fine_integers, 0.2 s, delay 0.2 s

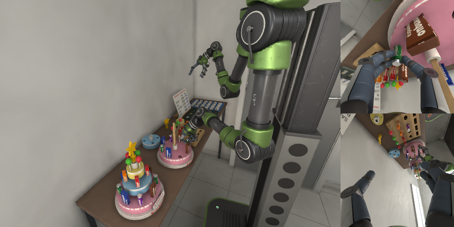R 409 -439 1262, 31 53 -79, -87 50 0, 100, tips 0 -59 146, 12 58 147, -12 58 147. L 381 -56 919, 21 -32 -92, 80 61 -3, 13, tips 0 16 145, 12 -13 147, -12 -14 146. Base. Camera 172 773 1514, 32 -85 -42, -94 -34 -5
40911,-43921,126214,-12671,21932,4383,9973,0,-5894,14573,1151,5789,14673,-1152,5789,14673,38141,-5558,91855,12301,25032,-2877,1277,0,1643,14478,1151,-1311,14672,-1152,-1375,14610,0,0,0

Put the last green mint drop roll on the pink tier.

40933,-43945,126201,-12671,21932,4383,10013,0,-5955,14572,1152,5755,14697,-1151,5756,14697,38189,-5973,94980,12304,25031,-2879,2657,0,2379,14481,1151,-2281,14677,-1151,-2235,14615,7,-4,-2
